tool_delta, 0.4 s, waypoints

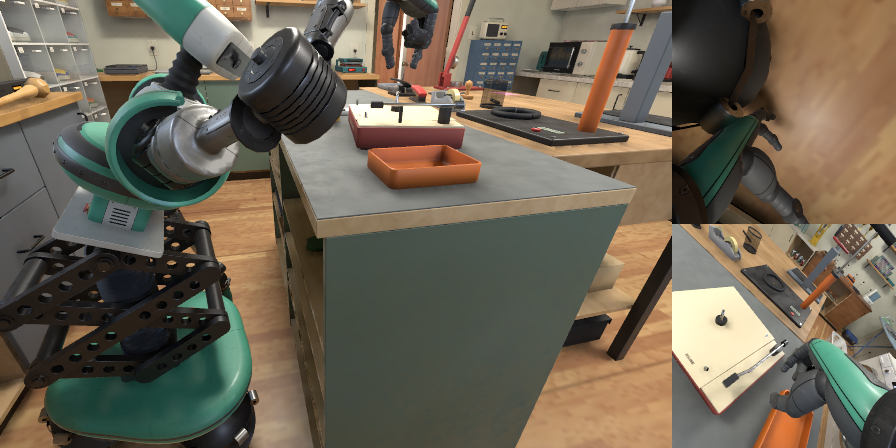R 125 20 696, -1 100 1, 92 1 39, 22, tips 15 21 125, 15 72 126, 7 44 74, -10 40 66, -21 39 59. L -450 959 1110, 7 64 77, 7 -77 64, 96, tips 15 36 107, 21 -129 108, 4 -74 126, -12 -130 105, -31 -125 83. Base. Camera 1057, 1 47 88, 100 -1 0

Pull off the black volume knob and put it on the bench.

R500500499500500500499t500500500i500500500r500500500l501500500 L495504497500497498500t500500500i500500500m500500500r500500500l501500500 B500500500
